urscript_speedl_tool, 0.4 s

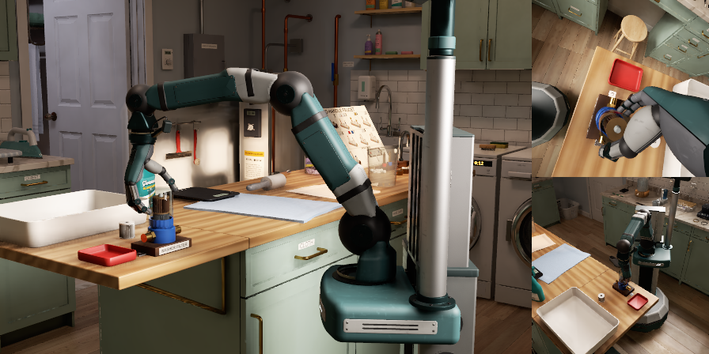R -254 300 1653, 53 80 27, -72 60 -36, 67, tips 16 5 125, 21 87 125, 3 88 125. Base. Camera 425, 0 15 99, 100 0 0

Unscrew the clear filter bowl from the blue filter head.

speedl(in_tool([0.005, -0.005, 0.003, -0.01, -1.12, -1.48]), a=5)
rq_move(116)
set_thumb([0.000, 0.000, 0.000])
set_index([0.000, 0.000, 0.000])
set_middle([0.000, 0.000, 0.000])
set_base([0.000, 0.000, 0.000])
